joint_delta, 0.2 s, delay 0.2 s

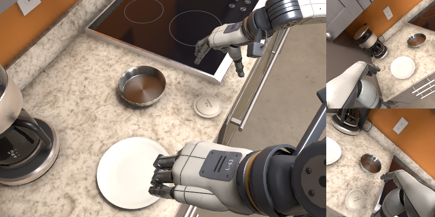R joints 70 49 -60 109 -127 85 -129, 504 -170 174, 1 0 -100, 100 2 1, 96, tips 15 -12 123, 23 106 124, 6 106 125, -10 41 66, -21 39 60. L joints 104 61 -57 121 86 -106 56, 386 201 344, 0 0 -100, -100 0 0, 96, tips 15 12 123, 21 -106 124, 4 -106 125, -13 -107 122, -28 -104 102. Torso joints 656. Camera 354 342 748, 31 -47 -83, -87 -49 -4

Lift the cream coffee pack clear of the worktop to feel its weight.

R410476447475392399532500t500500500i499500500m499500500r500500500l501499501 L687475404417589473483500
